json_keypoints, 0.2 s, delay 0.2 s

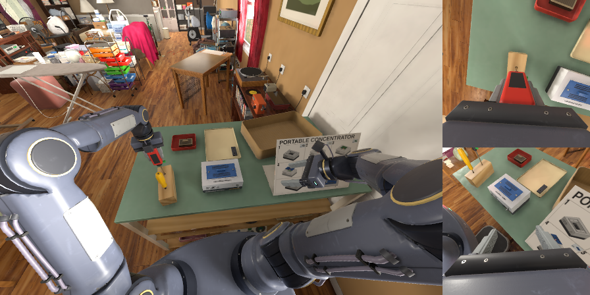R 275 -337 254, 47 44 -76, 68 -74 0, 84. L 520 175 215, 0 0 -100, 9 -100 0, 42. Base. Camera 41 -11 736, 66 -16 -74, -24 -97 0
{"right": {"points": [218.2, -389.5, 346.1, 239.9, -298.8, 254.5, 310.0, -375.0, 254.2]}, "left": {"points": [519.9, 174.7, 334.6, 522.8, 144.0, 214.5, 517.1, 205.6, 214.6]}, "base": [0.0, 0.0, 0.000]}

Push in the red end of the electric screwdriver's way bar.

{"right": {"points": [218.2, -389.4, 346.1, 239.9, -298.7, 254.5, 310.0, -374.9, 254.3]}, "left": {"points": [519.8, 174.3, 328.6, 522.0, 150.3, 208.6, 517.6, 198.5, 208.6]}}
